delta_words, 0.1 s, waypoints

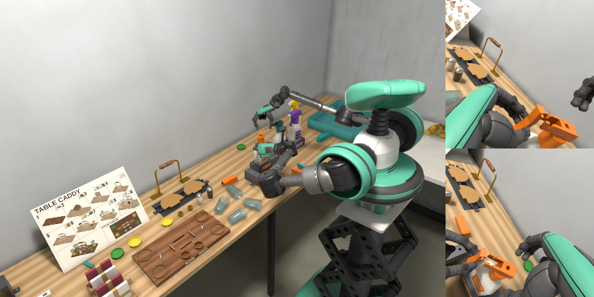R 165 820 1535, 0 100 0, -95 0 30, 57, tips 15 11 124, 24 83 125, 6 82 125, -10 40 66, -22 39 59. L 137 897 1463, -17 41 90, 98 -1 19, 9, tips 15 -32 124, 24 -56 126, 6 -56 125, -10 -43 56, -22 -42 51. Base. Camera 1100, -4 52 85, 100 7 0

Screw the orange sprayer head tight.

R right 0 tipaway 0 open 1t500500500i500500500m500501500r500500500l500500499 L right 3 away 8 tipaway 0 close 9t502486496i499509497m500506497r499501501l501501501 B499500500
